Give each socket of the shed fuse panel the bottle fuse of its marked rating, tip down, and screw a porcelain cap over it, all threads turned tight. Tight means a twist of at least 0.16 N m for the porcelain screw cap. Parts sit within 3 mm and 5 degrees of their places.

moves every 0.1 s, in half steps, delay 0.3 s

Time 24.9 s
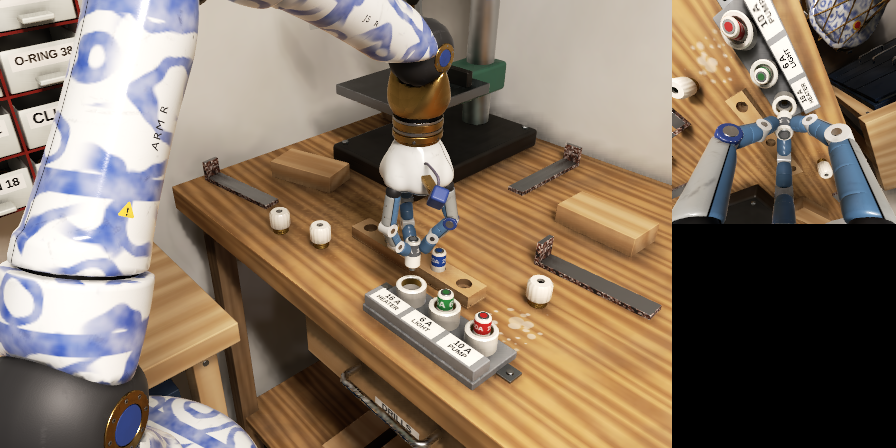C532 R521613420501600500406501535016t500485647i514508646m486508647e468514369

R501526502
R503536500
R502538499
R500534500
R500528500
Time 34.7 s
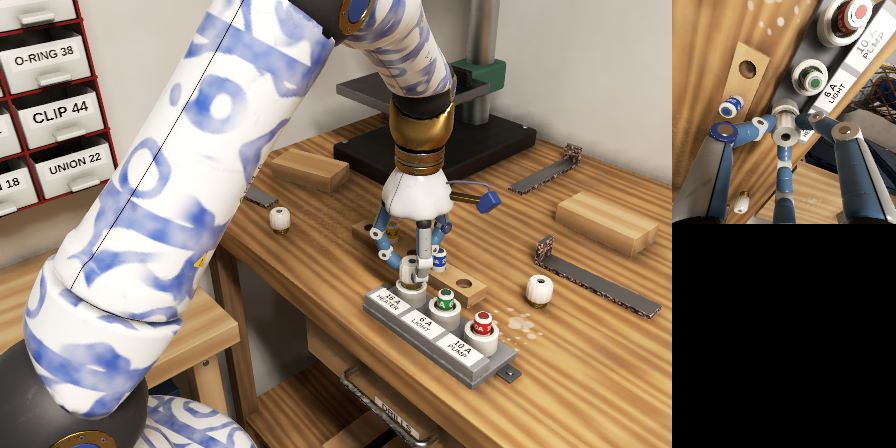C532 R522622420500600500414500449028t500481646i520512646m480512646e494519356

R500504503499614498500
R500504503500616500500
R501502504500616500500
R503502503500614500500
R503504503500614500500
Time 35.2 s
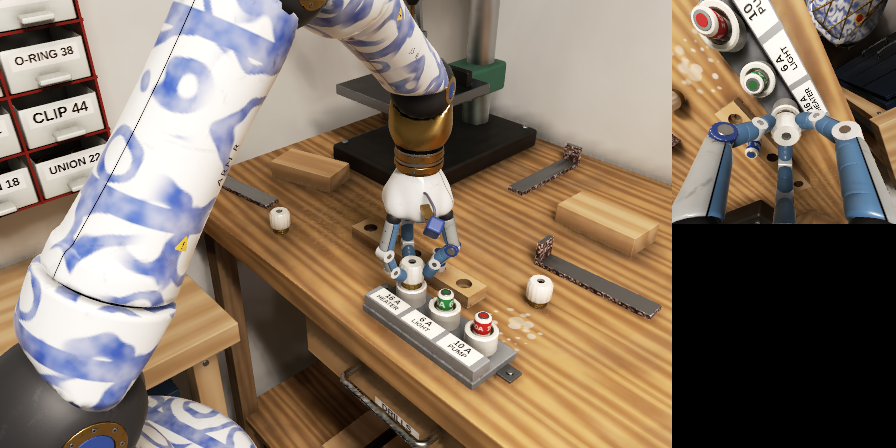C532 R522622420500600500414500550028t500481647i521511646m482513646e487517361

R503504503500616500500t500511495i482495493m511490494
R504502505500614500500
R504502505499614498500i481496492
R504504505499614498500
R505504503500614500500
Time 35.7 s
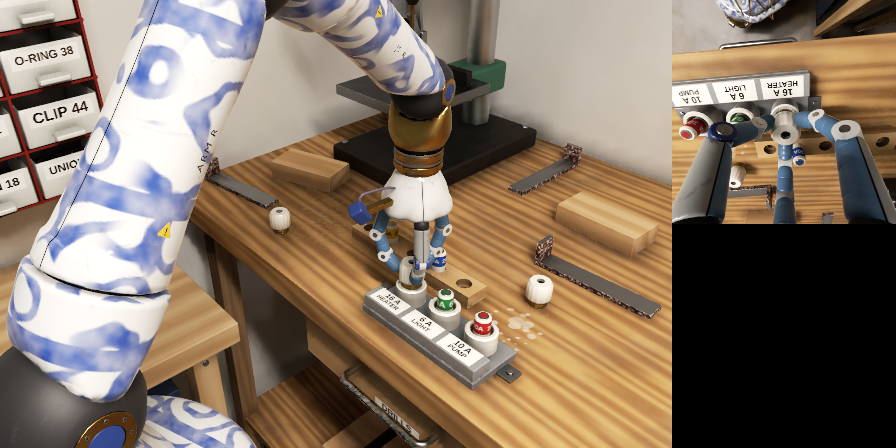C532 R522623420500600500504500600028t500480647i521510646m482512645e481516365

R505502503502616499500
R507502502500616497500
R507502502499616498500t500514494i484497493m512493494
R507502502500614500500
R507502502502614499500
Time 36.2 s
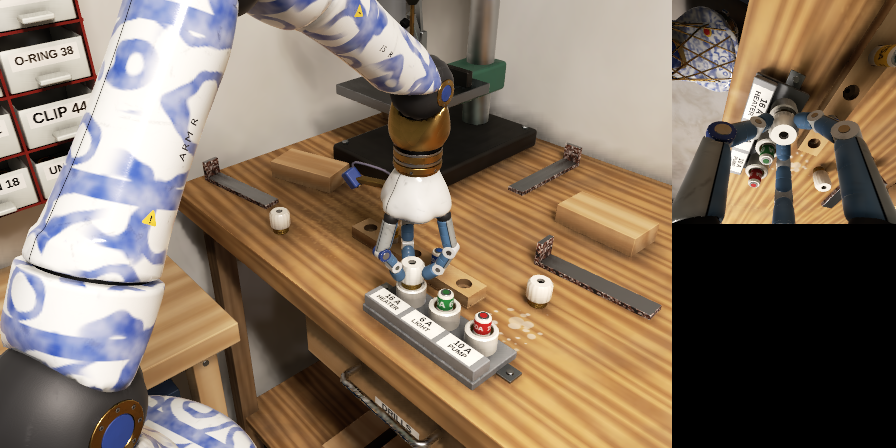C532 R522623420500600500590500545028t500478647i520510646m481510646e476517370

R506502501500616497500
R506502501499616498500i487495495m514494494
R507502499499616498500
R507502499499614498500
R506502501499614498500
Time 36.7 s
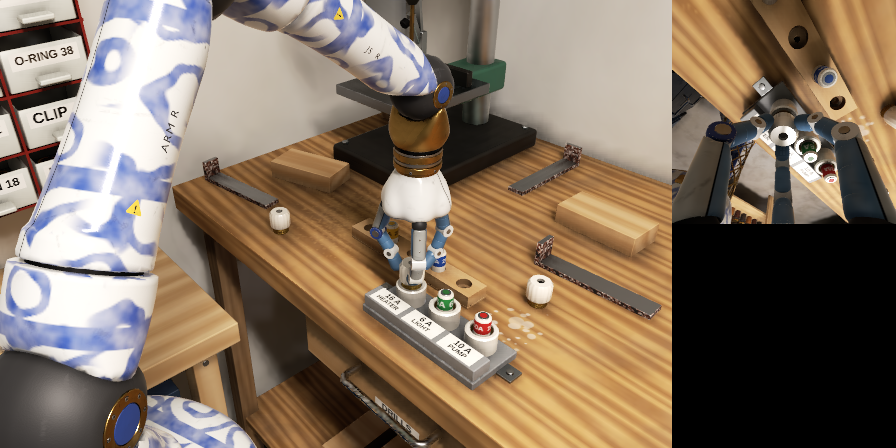C532 R521623420499600500582500443028t500479647i518511645m479510646e470518375

R506502501499614498500
R504502499500616497500e469520528
R504502499500612497500i488492494m516493493
R504500499500594500500
R504500499500568500500
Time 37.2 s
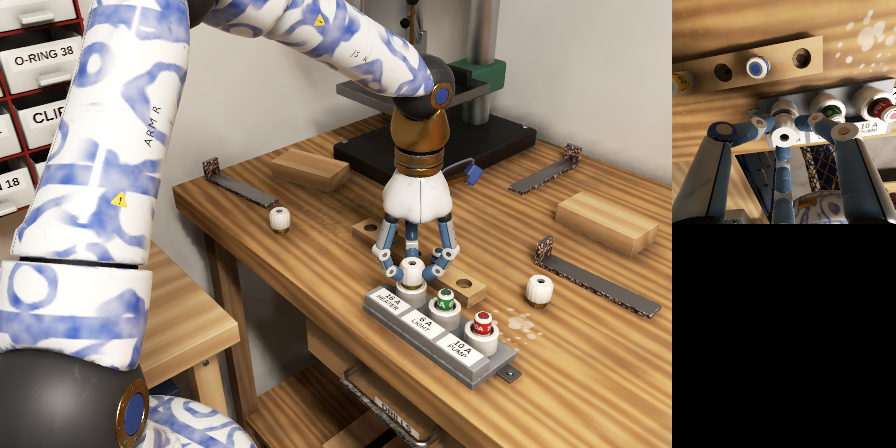C532 R522623420499600500489500401028t500480646i518512646m478511646e464521380

R504500499499538498500
R503500500499514498500
hold
Rt500510496i487490494m516491493
Rt500508497i490493495m512493495
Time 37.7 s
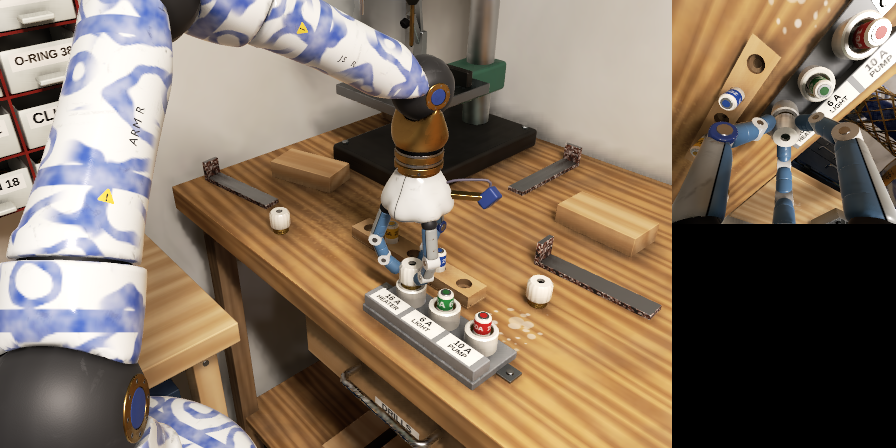C532 R522623420500600500432500427028t500481646i519512646m479512646e458525385

R504500499500502500500t500503499i496498499m504498499
Rt500499500i500501500m499500500
R503500500500496500500t500499500i501501500m499500500
R502500499502488499500t500498500i502501500m499500500
R502500499502468499500t500497500i502501500m499501500
R500500500500446500500t500496500i503501500m498502500
R500500500500420500500i501500500m499502499
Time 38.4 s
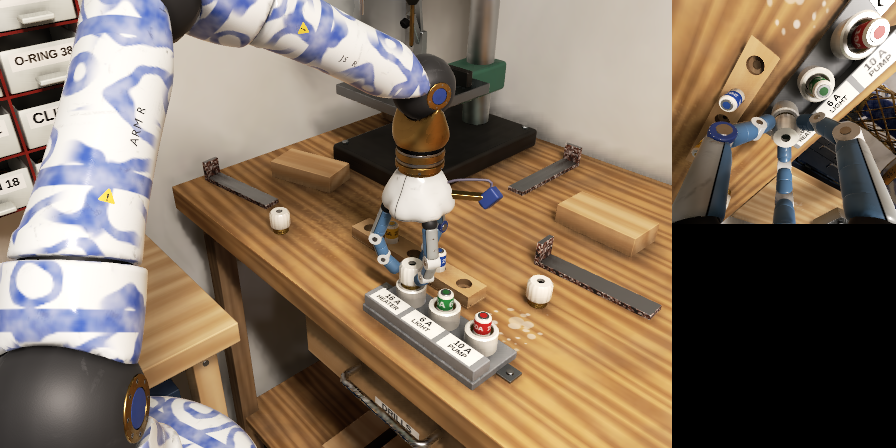C532 R522623420500600500432499427032t500480646i520514646m477514647e458525385

R500500500500398500500m499501499
R500498500500388500500t500497500i501500500m500499500
R500498500500388500500t500497500m501499500
R499500498501386502500i502500500
R499500498501386502500m501499500
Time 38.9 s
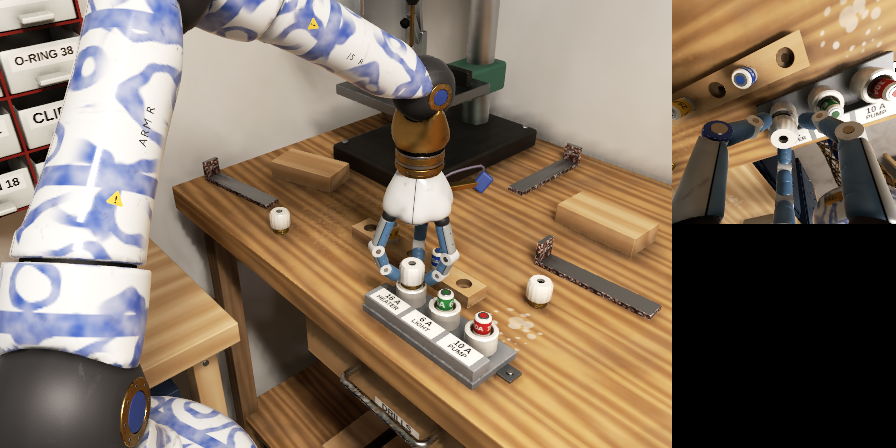C532 R522623420500600500486500401038t500476646i522514646m475515646e462522382

R500498500500388500500t500499500
R500498500500388500500
R500500500501388502500
R500500500501388502500
R499500498500388500500e515494487
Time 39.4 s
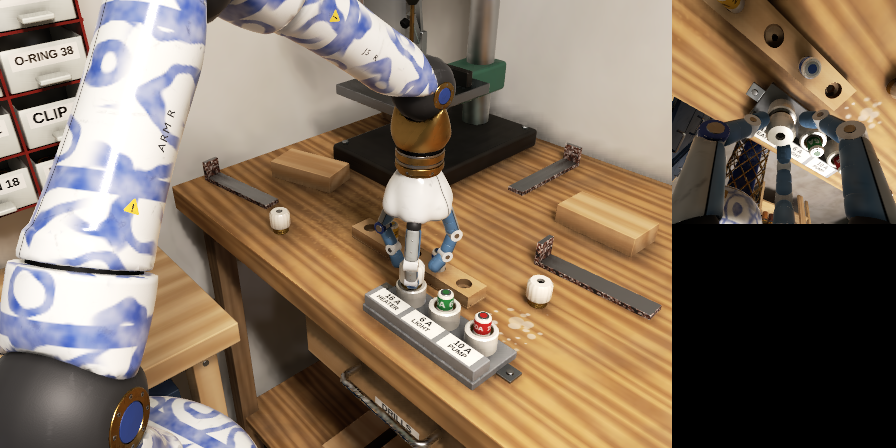C532 R522623420500600500580500440040t500472646i524514646m475514646e469519376

R499500498500388500500
R500498500501388502500
R500498500501388502500
R500500500500388500500
R498500501500388500500
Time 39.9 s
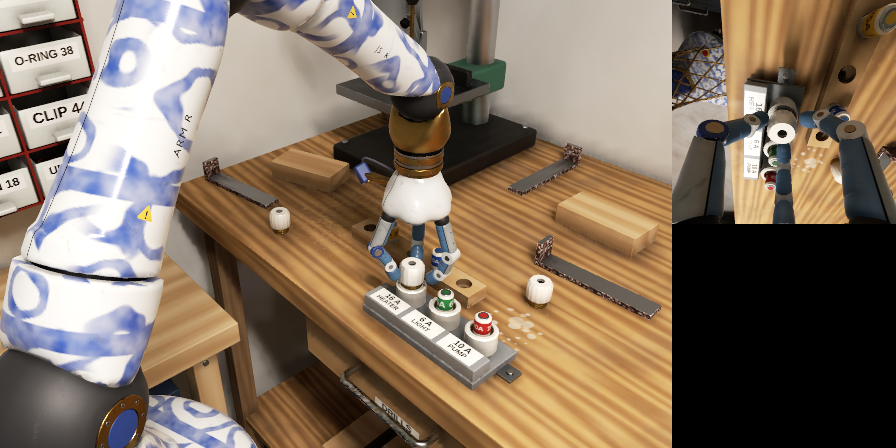C532 R522623420500600500591500542040t500472647i524514646m475514646e474517371

R500500500500388500500
R499500498501388502500
R499500498501388502500
R500498500500388500500
R500498500500388500500
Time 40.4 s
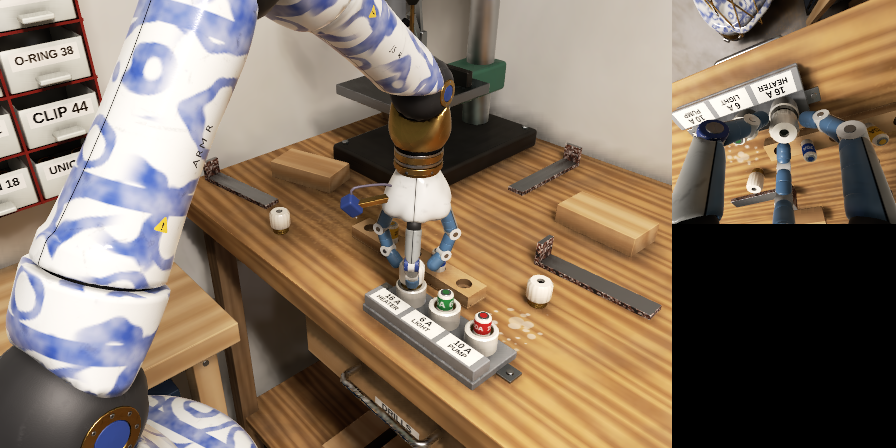C532 R522623420500600500507500600040t500472647i524514646m475514646e480516366

R500500500500388500500
R500500500501388502500
R499500498501390502500
R499500498502388499500
R499500498502388499500
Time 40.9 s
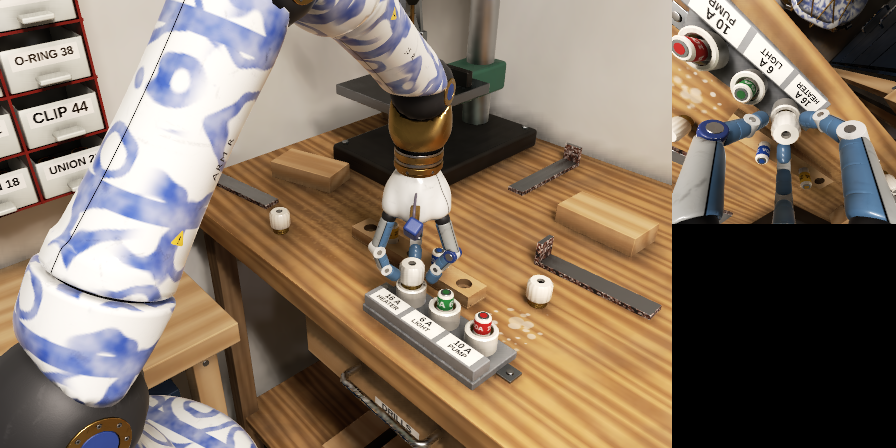C532 R522623420500600500416500554040t500472647i524514646m475514646e486517362

R500498500501388502500
R500498500501390502500
R500500500500410500500
R499500498500432500500
R500500500500464500500
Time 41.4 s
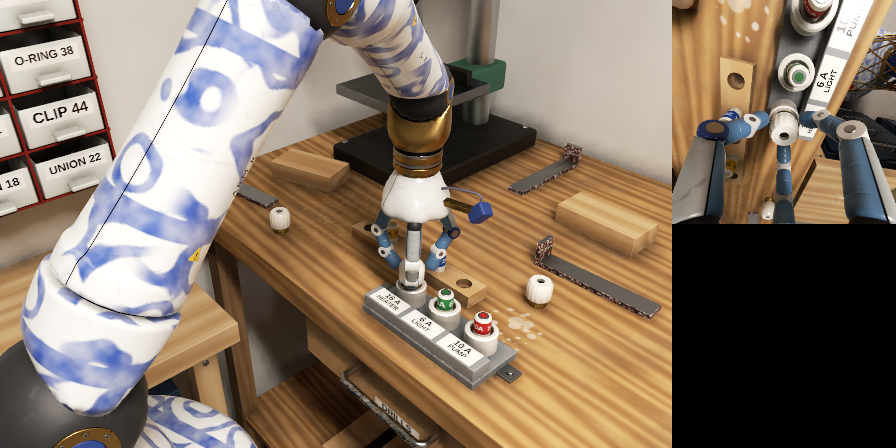C532 R522623420500600500412500453040t500472647i524514646m475514646e493518357

hold
hold
Rt500503500i498498500m502499500
Rt500505500i496497500m504498500
R500500500500502500500t500505500
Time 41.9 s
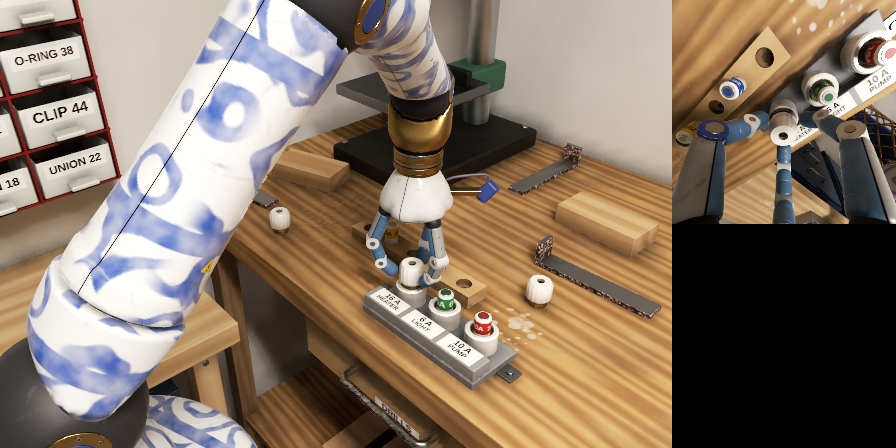C532 R522623420500600499447500415040t500472647i524514646m475514646e496520355

R500500500500504500500t500505500i496498500m504498500
R500500500500506500500t500501500i496498500m500501500
R500498500500512500500t500499500i496498500
R500500500500532500500t500504499i497498499m504497499
R500500500500554500500t500508497i492496496m509494497
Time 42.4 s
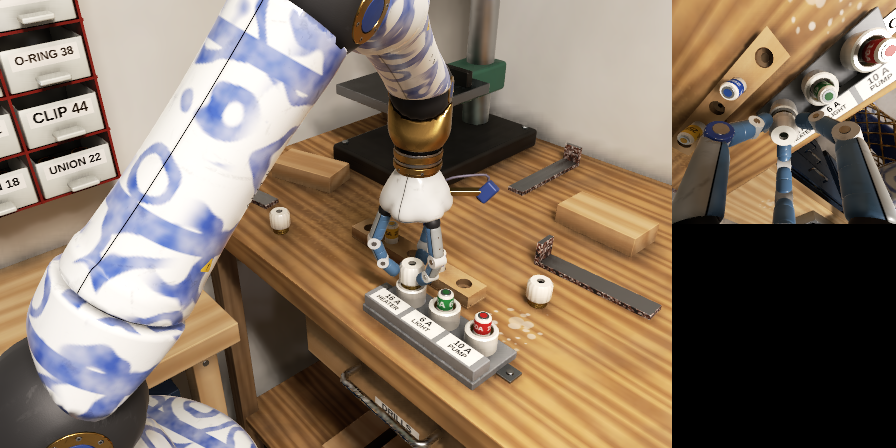C532 R522623420500600500445500416031t500477647i520512647m479513647e496519355

R498500501500580500500i493497496m508494497
R500500500500602500500i491497496m508494496
R500500500500612500500t500507497i489496495m509493495
R500500500499612498500t500508497i488495495m511491495
R500500500497612500500t500509496i486495494m512491494
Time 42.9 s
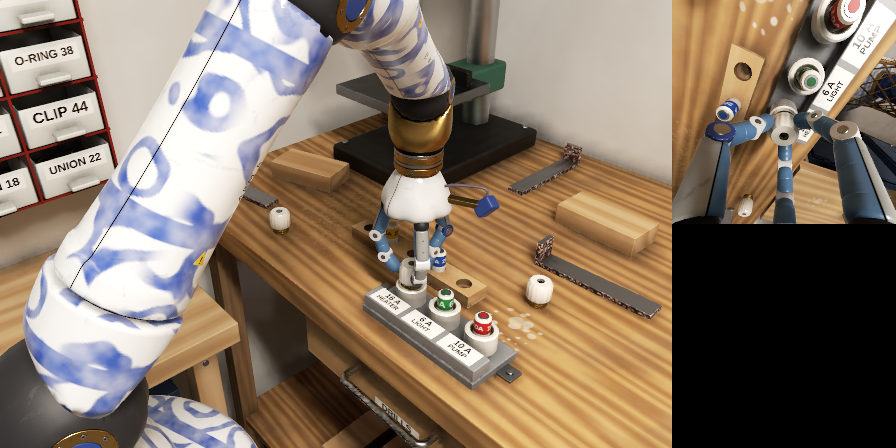C532 R522623420500600500412500453029t500478646i520510646m480514646e493518356

R501498502498612501500t500511496i485494493m513490494
R501498502500612500500i484494493m514489493
R501500502499612498500
R501500502499612498500
R501498502499612498500
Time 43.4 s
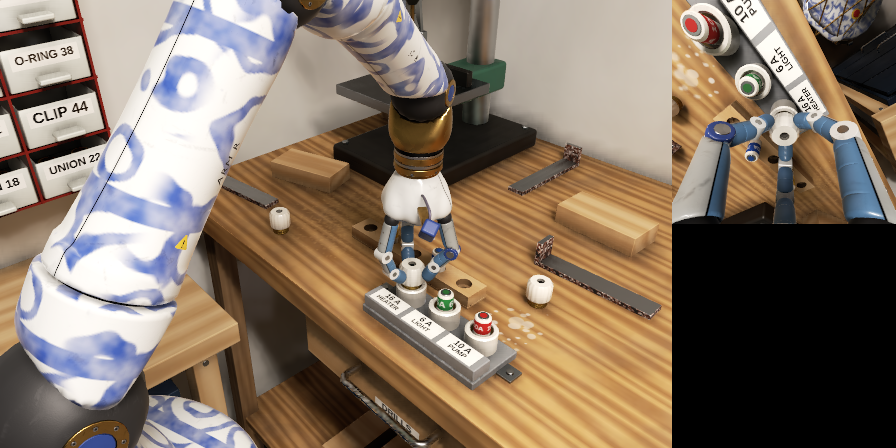C532 R522623420499600500416500555028t500479646i520509646m480514646e487517361

R501498502500612500500
R503500500500612500500t500511495i483496492
R503500500500612500500
R503498500499612498500
R504498499497612500500
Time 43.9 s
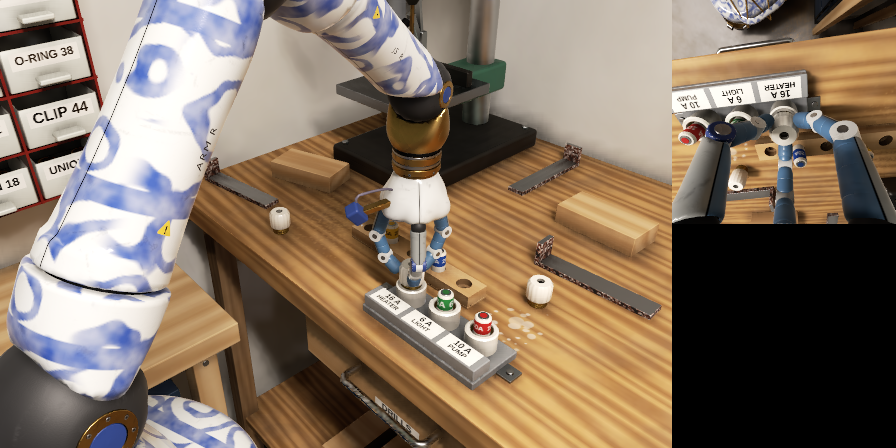C532 R521623420500600500507500600028t500479647i520509646m481513646e481516365

R504500499500612500500
R503498497500612500500
R503498497499614498500
R503498497499614498500
R502498496500612500500i484497493m513490493
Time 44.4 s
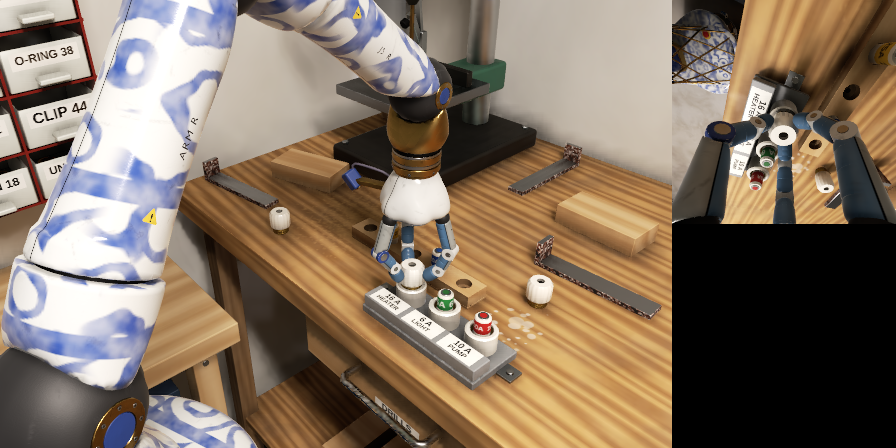C532 R521624420500600500591500542028t500478646i519509646m480513646e475517370

R502498496500612500500
R500498497499612498500
R500498497499612498500
R500498497500612500500
R500498497500612500500
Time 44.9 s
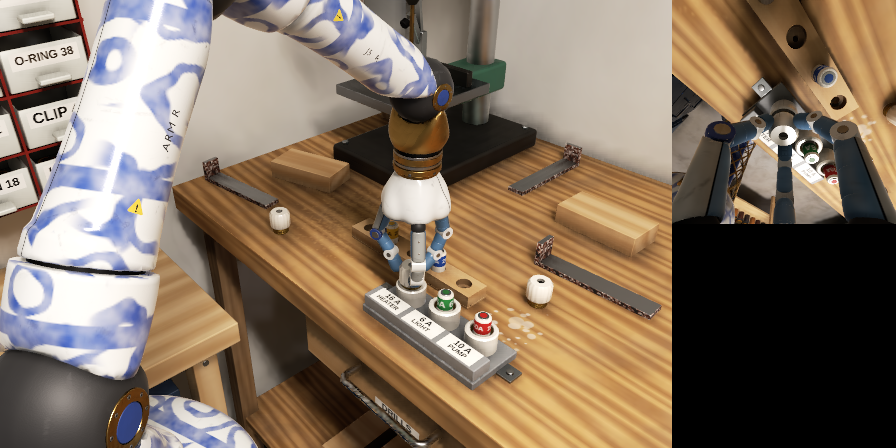C532 R522624420500600500581500441028t500478646i519509646m480513646e470518375

R500498497497612500500
R499498498497612500500
R499498498500608500500
R499498498500590500500
R499498498499568498500
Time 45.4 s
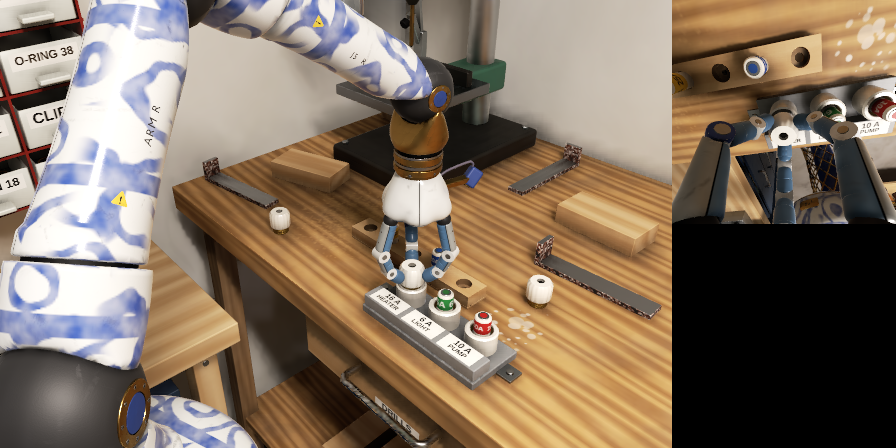C532 R522624420500600500487500401028t500479646i519510646m480513646e463521380

R497496500499538498500
R497496500500512500500t501510496i487497495m513491494
Rt501511495i485496494m514490493
Rm515490493
Rt500509497i488497496m512492495
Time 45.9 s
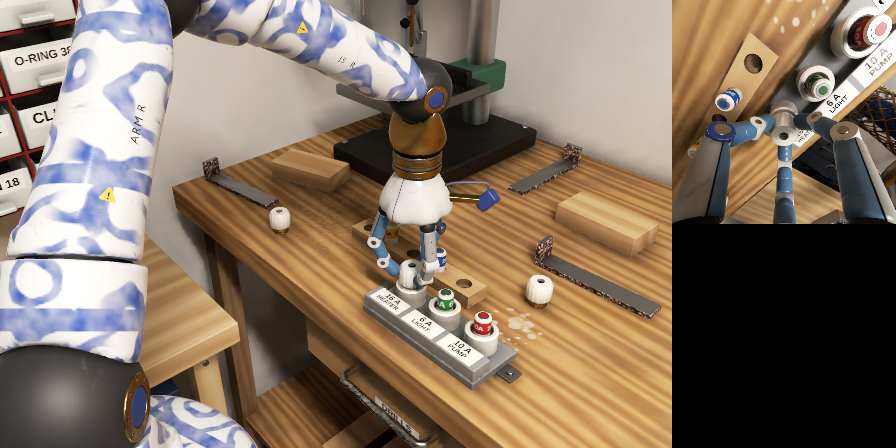C532 R522624420500600500431500427028t500479646i519510646m480513646e458524384

R498496501500500500500t500503499i496499499m504497499
Rt500499500i501500500m499500500
R497498500500494500500t500499500i501501500m499500500
R499498498500486500500t500498499i501501499m498501499
R500498500500468500500t500498499i501501499m498501499
R500498500500444500500t500497500i502502500m497502500
R500500500500418500500t500498500i502501500m499500500
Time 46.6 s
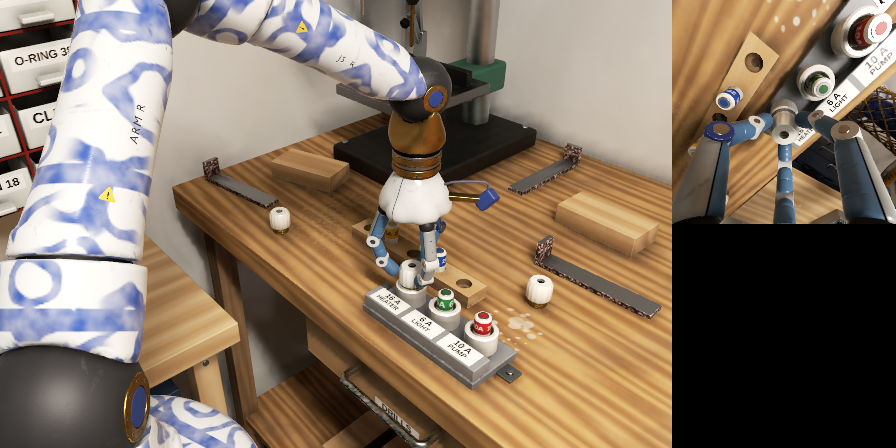C532 R521624420500600500433500426033t500476647i521511647m479514647e458524384

R502500499500398500500t500498500i502501500
R500500500500388500500i501501500
R500500500500388500500i501501500
R500500500501388502500i501501500m500500501
R500498500501388502500t500499500
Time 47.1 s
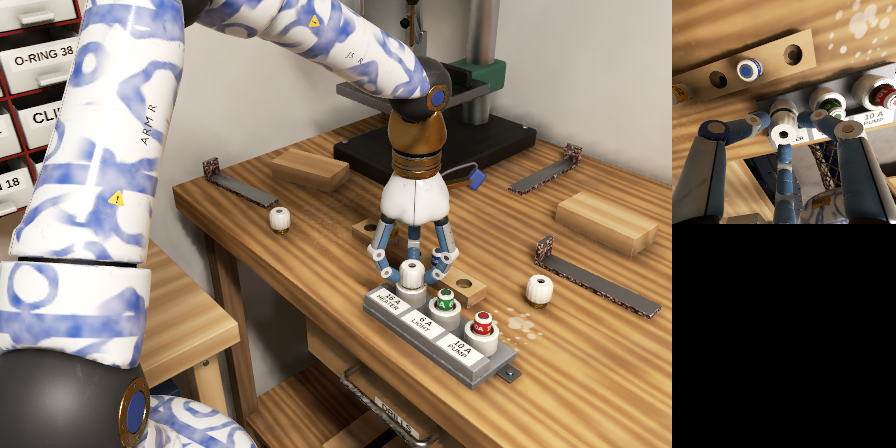C532 R521624420500600500497500400038t500473646i523513646m476514646e462521381

R500498500500388500500m499500500
R499500498500390500500
R502500499500390500500
R502500499500388500500
R500500500501388502500
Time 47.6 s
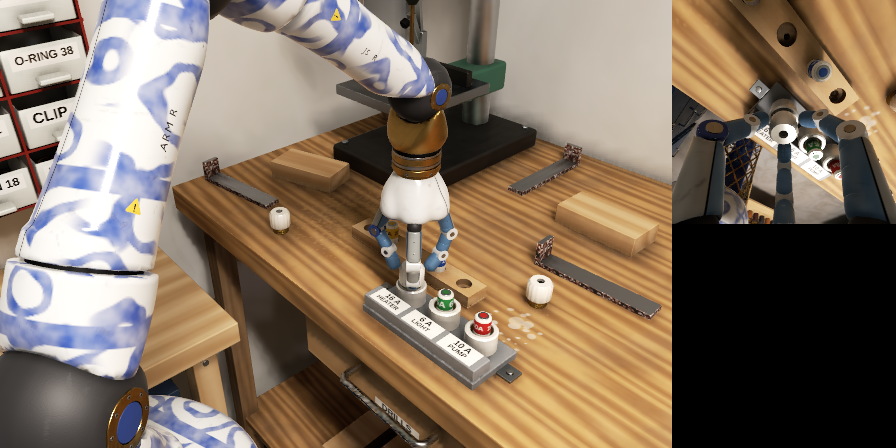C532 R521624420500600500586500449040t500472646i524514646m476514647e469518375

R498498501500388503500
R500498500500388500500
R500500500500388500500
R500500500501388502500
R500500500501388502500
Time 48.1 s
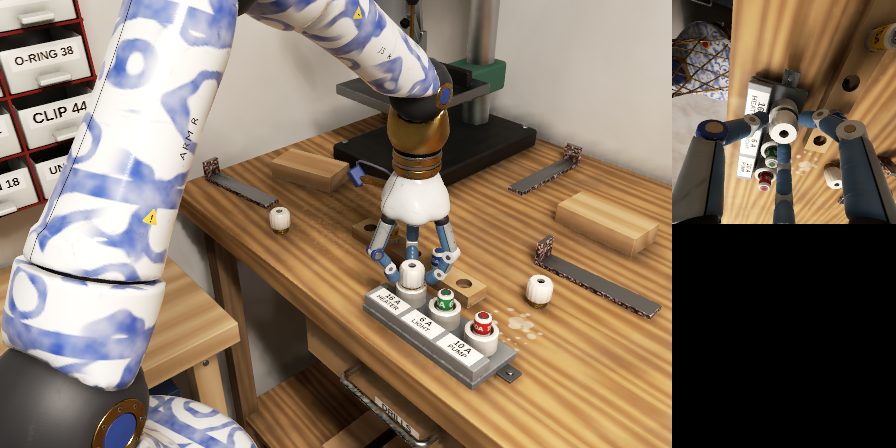C532 R522623420500600500586500551040t500472646i524514646m476514646e475517370

R500500500500388500500
R500500500500388500500
R502500499500388500500
R502500499500388500500e515502487
R499500498501388502500
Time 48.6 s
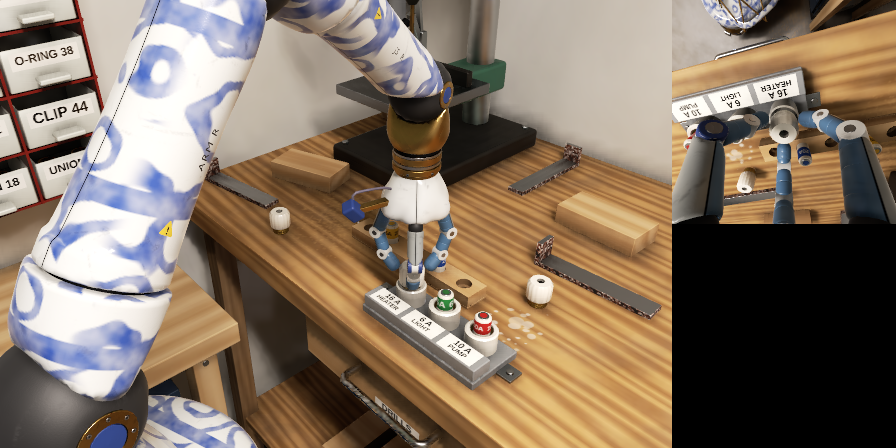C532 R522624420500600500497500600040t500472646i524514646m476514646e481516365

R498498501501390502500
R500498500500390500500
R500500500502388499500
R500500500503388500500
R500500500501388502500
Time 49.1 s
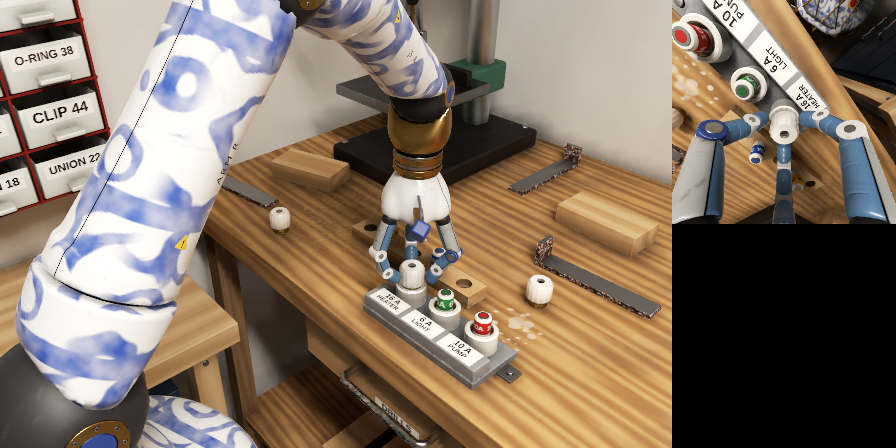C532 R522623420500600500411500545040t500472646i524514646m476514646e487517361

R500500500500388500500
R500500500500392500500
R500500500500410500500
R500500500503432500500
R500498500503462500500
